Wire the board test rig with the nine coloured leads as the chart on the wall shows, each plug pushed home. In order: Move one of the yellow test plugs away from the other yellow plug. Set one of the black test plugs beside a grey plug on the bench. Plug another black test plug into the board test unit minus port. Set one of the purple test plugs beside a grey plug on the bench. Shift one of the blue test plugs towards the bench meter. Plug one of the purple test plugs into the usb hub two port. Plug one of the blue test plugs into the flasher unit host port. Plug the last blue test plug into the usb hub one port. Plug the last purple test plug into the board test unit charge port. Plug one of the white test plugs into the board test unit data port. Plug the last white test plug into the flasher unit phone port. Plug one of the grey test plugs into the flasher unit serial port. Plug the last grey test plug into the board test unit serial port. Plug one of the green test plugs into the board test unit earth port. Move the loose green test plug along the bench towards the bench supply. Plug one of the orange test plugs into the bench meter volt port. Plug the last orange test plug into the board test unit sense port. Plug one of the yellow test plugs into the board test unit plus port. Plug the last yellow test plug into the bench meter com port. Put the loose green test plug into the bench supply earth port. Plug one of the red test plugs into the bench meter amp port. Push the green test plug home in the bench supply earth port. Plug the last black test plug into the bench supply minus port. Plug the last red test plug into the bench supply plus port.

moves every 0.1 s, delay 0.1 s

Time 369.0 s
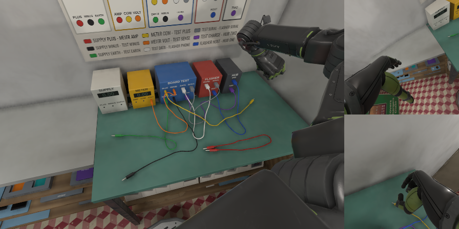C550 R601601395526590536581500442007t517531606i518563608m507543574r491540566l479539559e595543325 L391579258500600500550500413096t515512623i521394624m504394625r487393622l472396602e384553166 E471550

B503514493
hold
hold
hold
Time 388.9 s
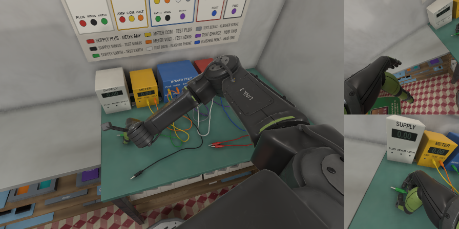C550 R450645342456590498495500600009t517530606i518564608m506544574r490541566l478539560e536565339 L391579257500600500550500413096t515512623i521394624m504394625r487393622l472396602e384553166 E471550

hold
Ri501495500
Ri501495500
Ri501495500
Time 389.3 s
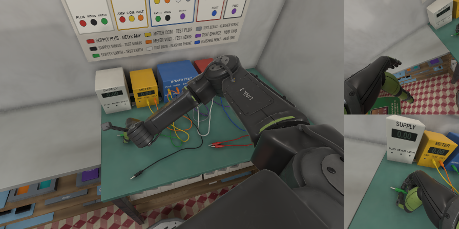C550 R450645342456590498495500600003t518534606i518560608m506544574r490541566l478539560e536565339 L391579257500600500550500413096t515512623i521394624m504394625r487393622l472396602e384553165 E471549

Rt500501500i501495500
Rt500501499i500497498
Rt501509495i502490494m500500498r500500498l501501498
Rt502517490i503484489m500500497r500500497
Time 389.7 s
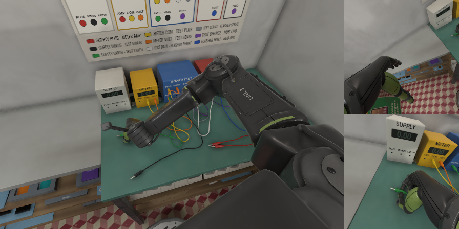C550 R450645342456590498495499600000t518534606i519556608m506544574r490541566l478539560e536565339 L391579257500600500550500413096t515512623i521394624m504394625r487393622l472396602e384553165 E471549

Rt501514492i502487491m500500497l501501497
Rt501511495i501489494m500500497r500500497l501500497
R501495499t501509496i501491496m500500497r500500497
R501488501499501500500t501510495i502490495m500500497l500500498
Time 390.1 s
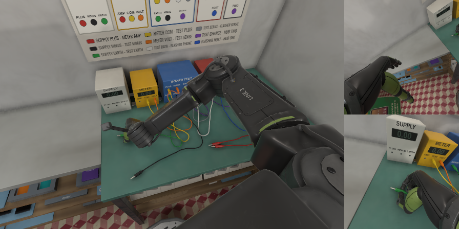C550 R450645342456590498495500600000t518536606i519555607m506544570r490541562l479540556e536566339 L391579257500600500550500413096t515512623i521394624m504394625r487393622l472396602e384553165 E471549

R501476507494507500500t501509495i502491495m500500497r500500497l500500498
R501468512488513500500m500500497l500500498
R501473513486518499500t501510494i499490493m500500497r500501497l500501498
R501483511486521498500i500490494m500500497l500501498e491487500
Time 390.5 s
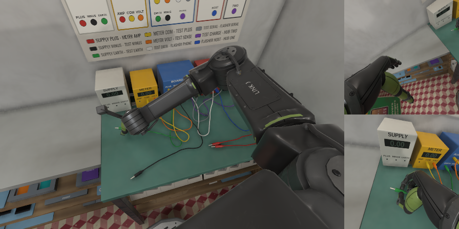C550 R450635345456590494509512599000t518535606i520555608m506544566r490540559l479540554e538560340 L391579257500600500550500413096t515512623i521394624m504394625r487393622l472396602e384553165 E471550

R501491509486522498500t501509495i500491494m500500497r500501498l500501498
R501493509487523498500m500501498r499501498
R502494508490525500500t501511494i502490493l500501499
R502494508493526501500t501510495i502490494m500501499r499501499
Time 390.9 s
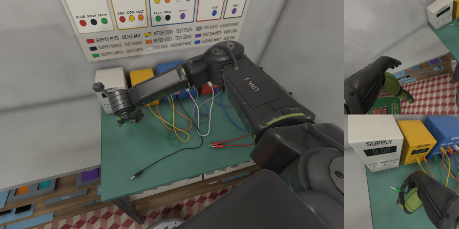C550 R450631350456589491543530585000t518536606i519555608m506544563r490542556l478541552e534556340 L391579257500600500550500413096t515512623i521394624m504394625r487393622l472396602e384553165 E471550

R502495509496526502500t502512494i503489493r500502499
R501495509500526503500t501510495i502490495
R501495508503526504500t501509495i502491495
R501495508504527504500
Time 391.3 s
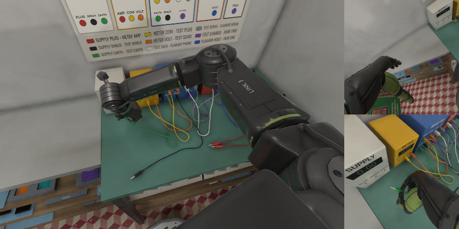C550 R450629354451587506571535561000t518536606i519555608m506545562r490543555l478542551e529558339 L391579257500600500550500413096t515512623i521394624m504394625r487393622l472396602e384553165 E471549

R501496508505527503500
R500498510505525503500
R499508514503519503500
R498517516502512502500
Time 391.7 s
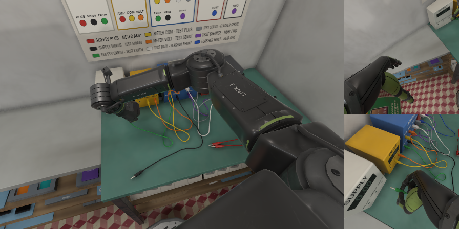C550 R450629360454583531588537532000t518535606i519555608m506545562r490543555l478542551e523560337 L391579257500600500550500413096t515512623i521394624m504394625r487393622l472396602e384553165 E471549

R499517513501506501500
R500511508t502511494i502489493
R500505503t501510495i501490494
Rt501509496i502491495
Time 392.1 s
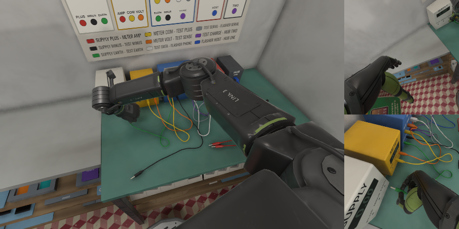C550 R449635365456583535589537524000t518536606i519555608m506545562r490543555l478542551e519564334 L391579257500600500550500413096t515512623i521394624m504394625r487393622l472396602e384553165 E471549

hold
hold
hold
R501499502498499500500
